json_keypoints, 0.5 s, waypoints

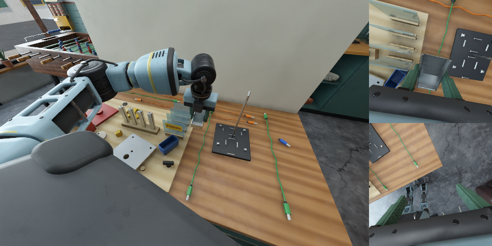R 379 -281 405, -1 0 -100, 0 -100 0, 110. L 529 207 147, 13 4 -99, 24 -97 -1, 46. Base. Head 32 45. Camera 155 43 520, 60 37 -71, 53 -85 0
{"right": {"points": [379.7, -281.1, 525.1, 379.0, -215.7, 405.3, 378.7, -345.7, 404.9]}, "left": {"points": [512.8, 202.2, 265.7, 536.5, 175.0, 146.6, 521.0, 238.8, 147.0]}, "base": [0.0, 0.0, 0.000], "head": [0.560, 0.789]}

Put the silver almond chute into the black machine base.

{"right": {"points": [379.2, -281.2, 525.4, 378.6, -215.7, 405.7, 378.3, -345.7, 405.2]}, "left": {"points": [518.3, 60.3, 192.4, 541.7, 37.4, 73.7, 526.8, 91.1, 73.5]}, "base": [0.1, 0.0, 0.000]}
